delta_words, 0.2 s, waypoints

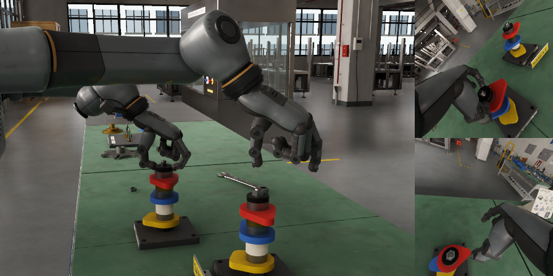R 122 176 678, 5 97 25, 93 4 -37, 48, tips 17 2 123, 27 90 125, 6 43 75, -13 40 67. L -94 262 949, 3 100 1, -100 3 4, 20, tips 16 -21 107, 26 -70 109, 6 -45 64, -14 -43 56. Base. Camera 415, 0 20 98, 100 0 0

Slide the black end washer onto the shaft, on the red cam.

R down 1 ccw 1 close 1t500500500i501500500m500500500r500500500 L down 1 tipaway 0 close 14t501496499i499505498m500500500r500500500
